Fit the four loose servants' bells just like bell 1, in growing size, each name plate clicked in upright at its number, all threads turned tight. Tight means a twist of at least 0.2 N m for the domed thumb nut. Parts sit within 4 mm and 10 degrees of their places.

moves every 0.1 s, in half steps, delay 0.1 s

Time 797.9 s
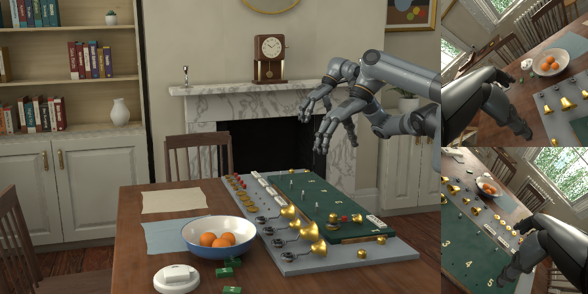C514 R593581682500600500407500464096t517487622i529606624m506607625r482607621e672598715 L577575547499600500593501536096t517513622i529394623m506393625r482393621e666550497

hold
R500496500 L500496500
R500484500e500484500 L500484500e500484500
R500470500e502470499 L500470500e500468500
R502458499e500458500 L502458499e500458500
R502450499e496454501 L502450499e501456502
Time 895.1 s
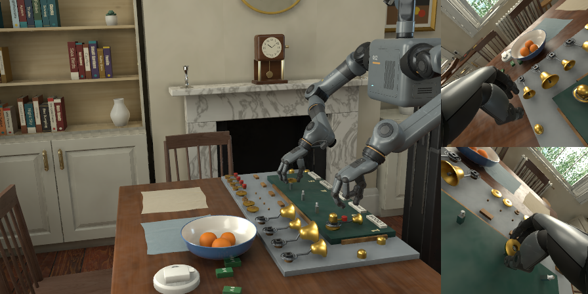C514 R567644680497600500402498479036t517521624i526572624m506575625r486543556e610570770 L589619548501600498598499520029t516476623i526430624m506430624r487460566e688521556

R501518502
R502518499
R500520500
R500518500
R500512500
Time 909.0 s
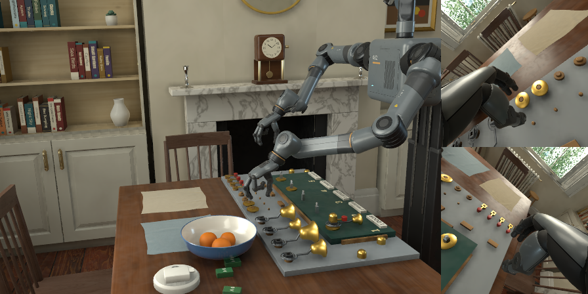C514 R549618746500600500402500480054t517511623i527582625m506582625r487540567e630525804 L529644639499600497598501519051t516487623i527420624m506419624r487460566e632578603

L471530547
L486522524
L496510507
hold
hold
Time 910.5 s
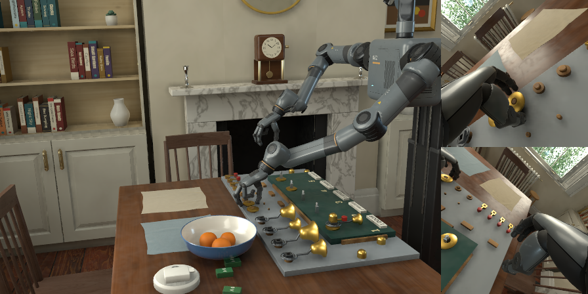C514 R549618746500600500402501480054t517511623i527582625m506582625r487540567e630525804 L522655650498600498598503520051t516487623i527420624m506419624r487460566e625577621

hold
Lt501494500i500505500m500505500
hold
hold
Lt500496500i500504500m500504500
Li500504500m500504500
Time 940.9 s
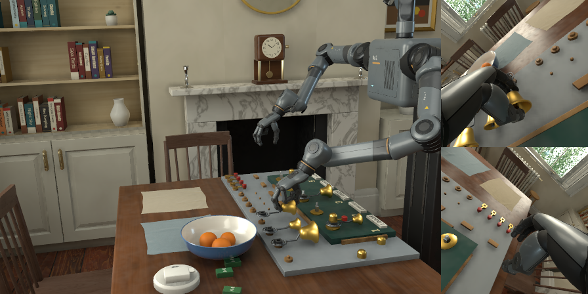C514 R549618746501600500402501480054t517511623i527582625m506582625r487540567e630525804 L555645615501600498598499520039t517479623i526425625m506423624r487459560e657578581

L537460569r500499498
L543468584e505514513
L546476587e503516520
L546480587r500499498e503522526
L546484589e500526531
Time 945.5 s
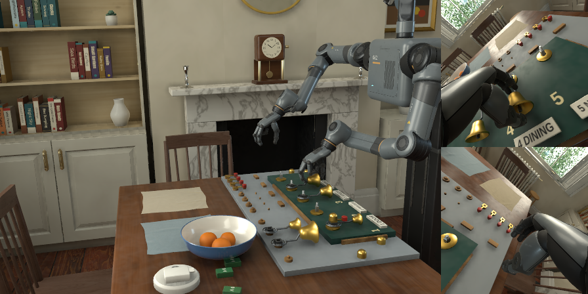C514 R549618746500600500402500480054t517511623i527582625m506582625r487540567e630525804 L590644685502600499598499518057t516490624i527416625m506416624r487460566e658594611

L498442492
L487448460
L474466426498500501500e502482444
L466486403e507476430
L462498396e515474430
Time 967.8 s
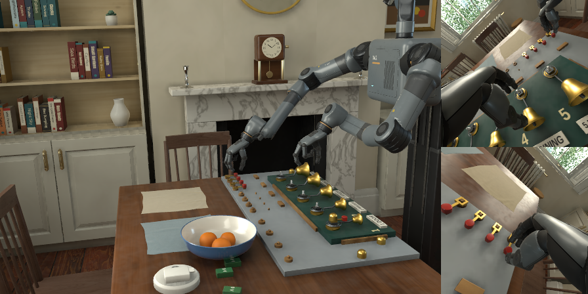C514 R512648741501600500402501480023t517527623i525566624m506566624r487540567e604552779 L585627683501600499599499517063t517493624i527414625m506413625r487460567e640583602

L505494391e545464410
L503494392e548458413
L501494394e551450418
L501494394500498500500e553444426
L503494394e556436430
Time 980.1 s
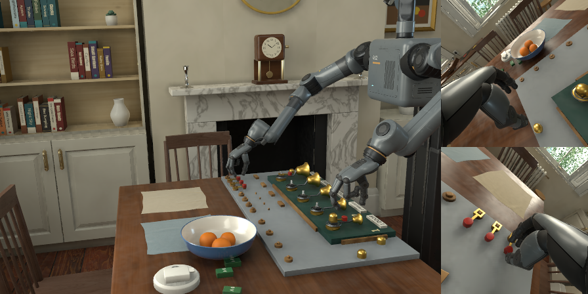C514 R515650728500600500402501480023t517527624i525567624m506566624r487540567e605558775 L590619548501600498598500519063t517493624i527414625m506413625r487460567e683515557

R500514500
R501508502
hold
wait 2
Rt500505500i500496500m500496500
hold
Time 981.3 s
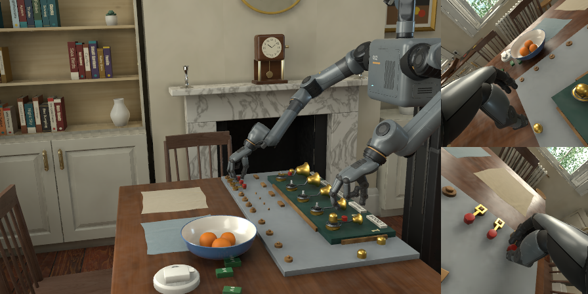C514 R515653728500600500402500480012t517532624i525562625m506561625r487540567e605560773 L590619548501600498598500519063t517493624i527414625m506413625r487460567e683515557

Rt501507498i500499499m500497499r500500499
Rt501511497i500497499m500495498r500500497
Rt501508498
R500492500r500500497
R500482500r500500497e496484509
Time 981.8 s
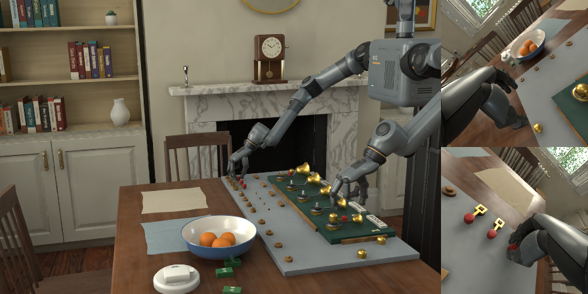C514 R515653728500600500402500480011t517534623i525561624m506561624r487540564e605560773 L590619548501600498598500519063t517493624i527414625m506413625r487460567e683515557

R507472494t501508498r500500497e498478517
R521466486r500500497
R541464469r500500497
R566468454t501509498i500496499
R580474444t501509497m500495498r500501498
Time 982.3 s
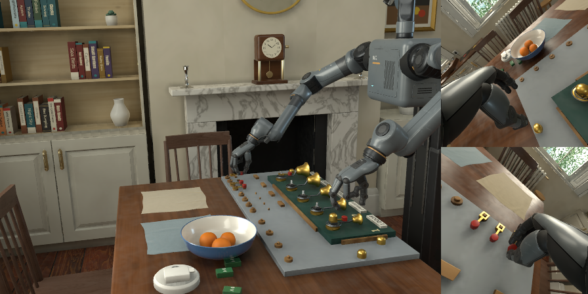C514 R519646724500600500402500480011t517534624i525561624m506561624r487540560e606556779 L590619548501600498598500519063t517493624i527414625m506413625r487460567e683515557

R583480439t501510497i500495498r500501498
R583484437500502500500e515508511
R583486439r500501499e512510505
R586486440e513514501
R585486438e511518495
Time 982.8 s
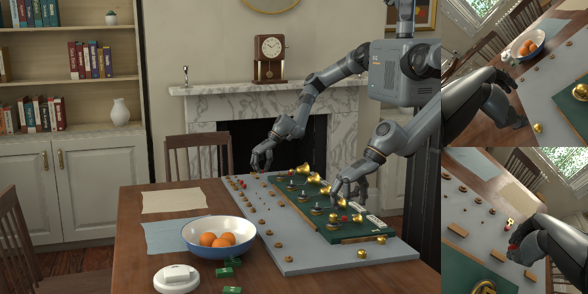C514 R542640708499600501402500481010t517534623i525561624m506561624r487541557e612558783 L590619548501600498598500519063t517493624i527414625m506413625r487460567e683515557

R585486438e508522490
R585488438e506528484
R583490439e505532478
R581494439500502500500e505536472
R570502451e505534472
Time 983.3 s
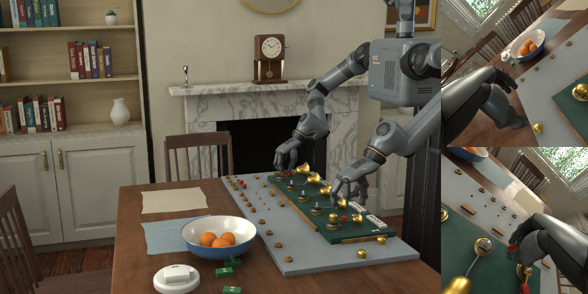C514 R566637691500600500402500481010t517534623i525561624m506561624r487542557e614565780 L590619548501600498598500519063t517493624i527414625m506413625r487460567e683515557

R549510465
R528514480
R511508493
hold
hold
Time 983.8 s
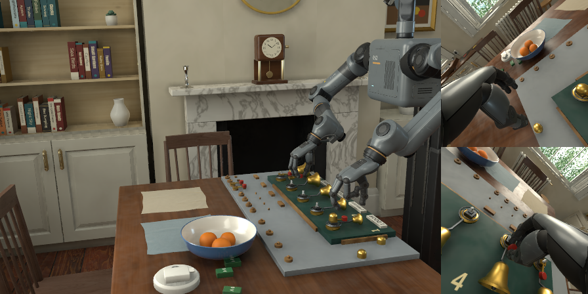C514 R577638683499600500402499482010t517534623i525561624m506561624r487542557e615571775 L590619548501600498598500519063t517493624i527414625m506413625r487460567e683515557

R500508500499498498500
R500516500501498496500
R500520500
R499520498
R500518500
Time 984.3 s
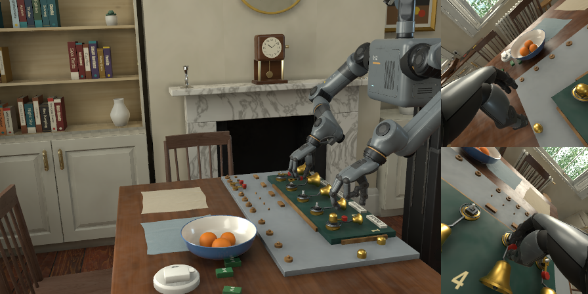C514 R577641683501600501402502481010t517534623i525561624m506561624r487542557e616572774 L590619548501600498598500519063t517493624i527414625m506413625r487460567e683515557

R500514500
R502508499
R502504501
R501500502499500498500
R499500502
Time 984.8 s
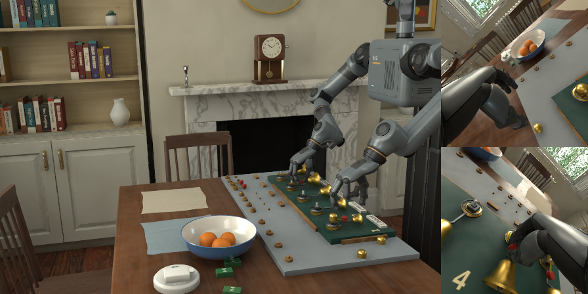C514 R577645683501600501402502481010t517534623i525561624m506561624r487542557e616573773 L590619548501600498598500519063t517493624i527414625m506413625r487460567e683515557

R498500501501500498500
R498500499501500498500
hold
R501502498501500498500
R502502499501500496500
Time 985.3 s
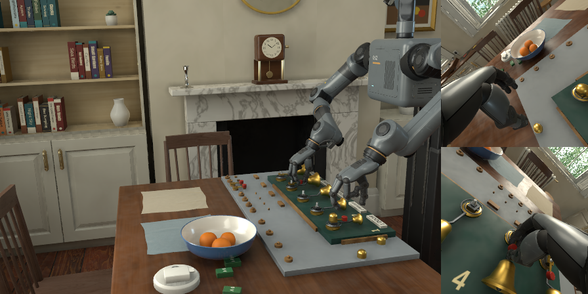C514 R577645683503600501402504481010t517534623i525561624m506561624r487542557e616573773 L590619548501600498598500519063t517493624i527414625m506413625r487460567e683515557

R502500501
R501500502499500498500
R498502501501500496500t500510497i500496499r500501499
hold
hold
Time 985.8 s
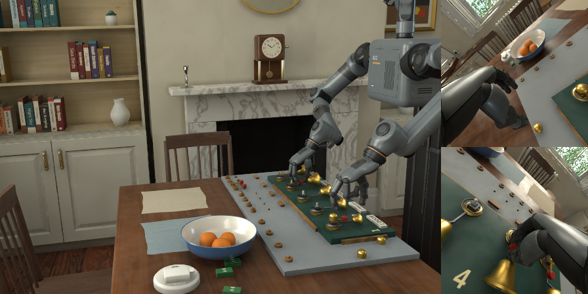C514 R577645683506600502402507481010t517534623i525561624m506561624r487542557e615573773 L590619548501600498598500519063t517493624i527414625m506413625r487460567e683515557

hold
Rt500505498i500498499m500497499
Rt501500500i500501500m500499500
Rt500499500m500501500
Rt500499500i500502500m500502500
Rt500498500i500503500m500503500
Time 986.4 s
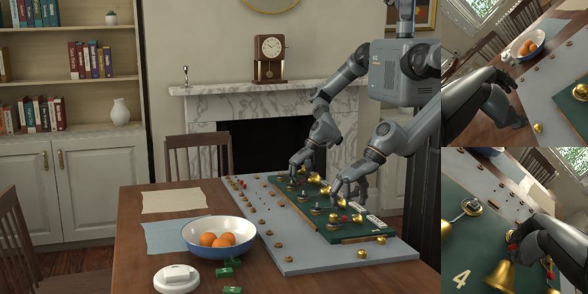C514 R577645683507600502402507481012t517532624i525561624m506561624r486543556e615573773 L590619548501600498598500519063t517493624i527414625m506413625r487460567e683515557

Rt500497500i500503500m500503500
Rt500495500i500504500m500504500
Ri500504500m500504500
Rt500494500m500504500
Rt499493501i500503501
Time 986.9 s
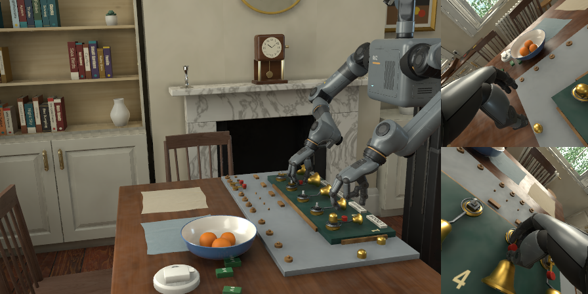C514 R577645683507600502402507481017t517532623i525566624m506564624r486543556e615573773 L590619548501600498598500519063t517493624i527414625m506413625r487460567e683515557

R502494499m500504501
R502484499t499492501e495490505
R502470501t499492501i500499500m500503501e492484508
R499458502i500496499m500500501e492484510
R478462512499500502500m500498500r500500501e491480515
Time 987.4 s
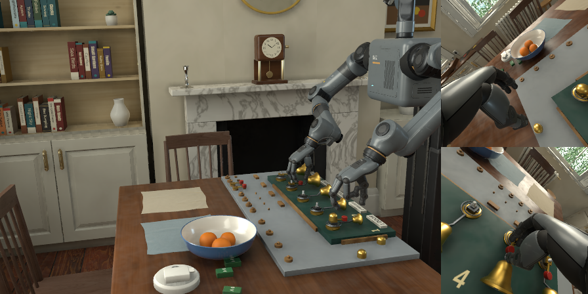C514 R577642683507600502402507481025t517527623i525569625m506569624r486543556e614571774 L590619548501600498598500519063t517493624i527414625m506413625r487460567e683515557

R444478529t500501500i500498500r500499505e489470520
R420494542501500502500t500503500i500500501
R411504548501500502500i500501501r500499505
R413510548499498502500r500499505
R415514545r500499505
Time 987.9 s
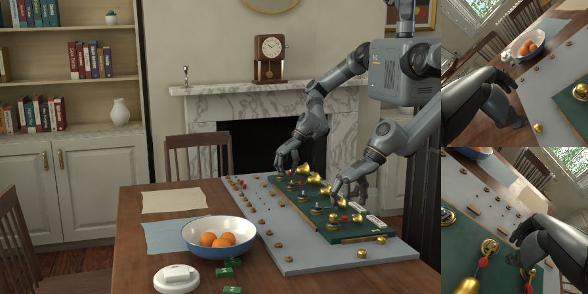C514 R562637691505600502402506481024t516526624i525566625m506567625r487542561e612564778 L590619548501600498598500519063t517493624i527414625m506413625r487460567e683515556

R415516545499500504500r500499504e486482502
R413514546
R413516548
R415518545499500502500
R418520544499500504500
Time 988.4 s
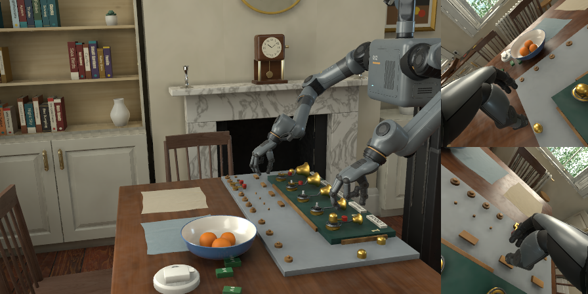C514 R538641703504600501402504481023t516526624i525566625m506567625r487540566e608560778 L590619548501600498598500519063t517493624i527414625m506413625r487460567e683515557

R420522544499500504500
R435524536499500504500
R455524524
R476518512
R491508506501500502500
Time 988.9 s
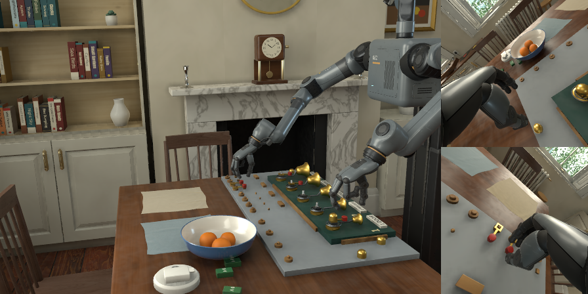C514 R518647713501600500402501480023t516526624i525566625m506567625r487540566e604561772 L590619548501600498598500519063t517493624i527414625m506413625r487460567e683515557

hold
hold
hold
R500512500e498502494
R502524499e499508490
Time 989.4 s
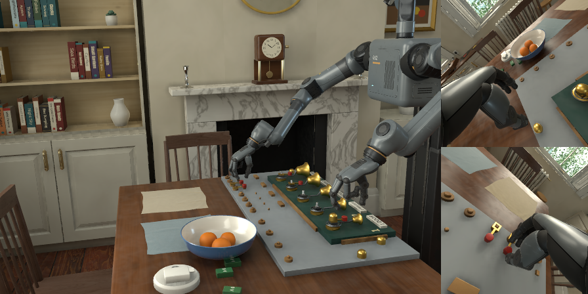C514 R517648714500600500402500480023t516526624i525566625m506567625r487540566e604562771 L590619548501600498598500519063t517493624i527414625m506413625r487460567e683515557

R502522499e501510489
R500516500e502508493
hold
R500502500
hold
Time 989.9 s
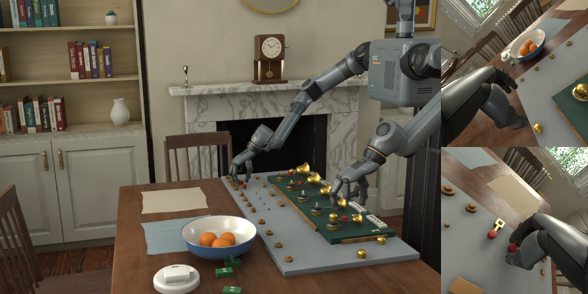C514 R517653714500600500402500480023t516526624i525566625m506567625r487540566e604564768 L590619548501600498598500519063t517493624i527414625m506413625r487460567e683515557

hold
Rt500506500i499494500m500495500
hold
Ri499494500m500495500
Rt500505500i499494500m500495500
Rt501500500i500499500m500495500
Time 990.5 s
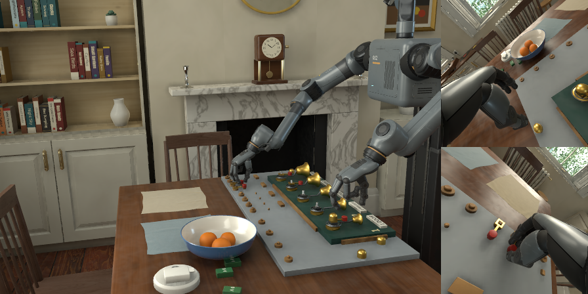C514 R517653714500600500402500480013t516531624i525561625m506562625r487540566e604564768 L590619548501600498598500519063t517493624i527414625m506413625r487460567e683515557

Rt501502499i500497499m500499499
Rt501506498i500496498m500498498r500500499
Rt501511497i499494498m500497498r500500497
R502492499
R502480499r500500497
R509470494t501508498i499493498m500496498r500500497
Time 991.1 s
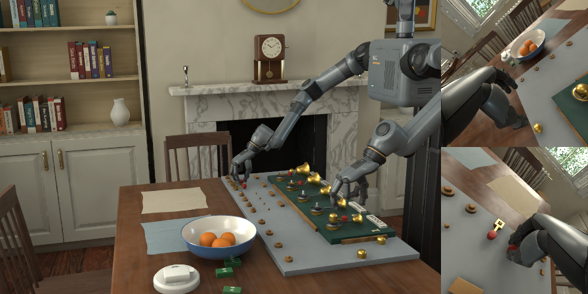C514 R517652714500600501402500480010t517533623i525560625m506561625r487540564e604563769 L590619548501600498598500519063t517493624i527414625m506413625r487460567e683515557

R522466480m500495498
R540466463r500500497
R561472441t501509497r500500497
R572478429t501510497e510506506
R576480426r500501498e505510497
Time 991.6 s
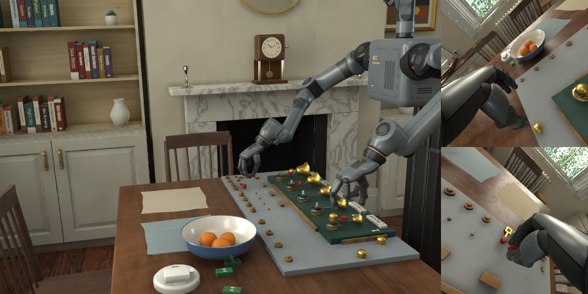C514 R528644704500600500402500480010t516533623i525559625m506560624r487540559e606562773 L590619549501600498598500519063t517493624i527414625m506413625r487460567e683515557

R578484426r500501498e506516490
R579488423e504522482
R577488424e502524477
R578488426r500501499e503524472
R578486426e504526466
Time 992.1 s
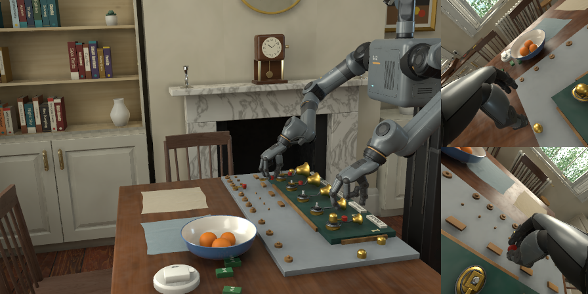C514 R549640683500600500402500480010t516533623i525559625m506560624r487541557e607567770 L590619548501600498598500519063t517493624i527414625m506413625r487460567e683515557

R578486426e502528460
R578488426e500528454
R578490426e503528448
R576492426e506528443
R574496427e507528438
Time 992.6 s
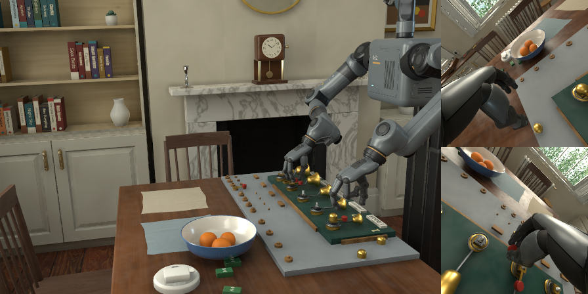C514 R571637663500600500402500480010t516533623i525559625m506560624r486542556e608574758 L590619548501600498598500519063t517493624i527414625m506413625r487460567e683515557

R564502438e508526444
R547512457e510518458
R525514477
hold
hold
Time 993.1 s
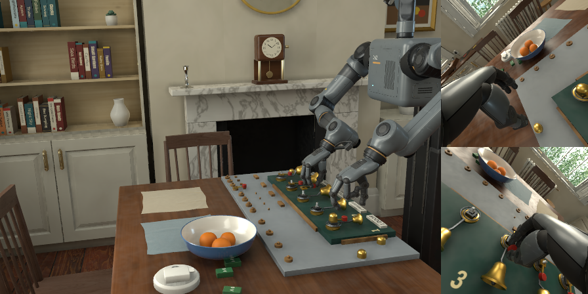C514 R584638651500600500402500480010t516533623i525559625m506560624r486542556e611580746 L590619548501600498598500519063t517493624i527414625m506413625r487460567e683515557

hold
R500500500
R500504500500502500500
R500512500
R498518501
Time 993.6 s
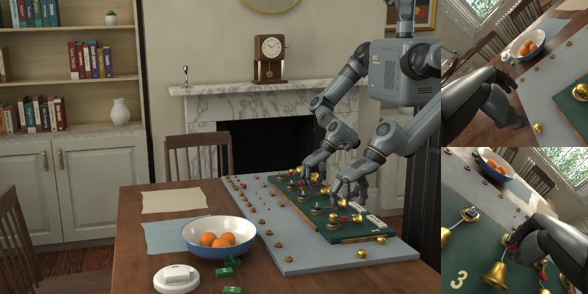C514 R584639651500600500402500481010t516533623i525559625m506560624r486542556e611580746 L590619548501600498598500519063t517493624i527414625m506413625r487460567e683515557

R498518499
R500516500
R502514499
R502510499
R502506501
